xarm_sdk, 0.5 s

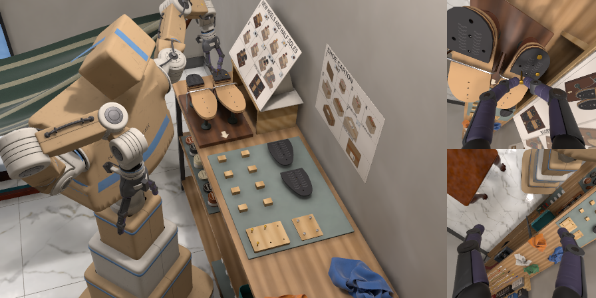R 278 -238 500, 0 0 -100, 0 100 0, 126, tips 0 -74 146, 0 74 147. L -60 729 197, 30 -6 -95, 20 98 0, 5, tips 0 11 146, 0 -11 147. Base. Camera 897 -883 1619, -35 61 -72, 86 51 1
right.set_servo_cartesian([278.5, -238.1, 500.3, -179.9, -0.1, -180.0])
right.set_gripper_position(850)
right.move_thumb(0.0, -74.4, 146.1)
right.move_index(0.0, 73.7, 146.7)
left.set_servo_cartesian([-60.3, 728.6, 197.4, 179.9, 18.0, 168.7])
left.set_gripper_position(37)
left.move_thumb(0.0, 11.2, 146.0)
left.move_index(0.0, -10.9, 146.8)
base.move(0.0, 0.0, 0.0)

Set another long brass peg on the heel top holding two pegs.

right.move_index(0.0, 73.6, 146.8)
left.set_servo_cartesian([-63.0, 726.7, 195.1, 179.9, 18.0, 168.7])
left.set_gripper_position(0)
left.move_thumb(0.0, 6.7, 144.3)
left.move_index(0.0, -3.7, 144.3)
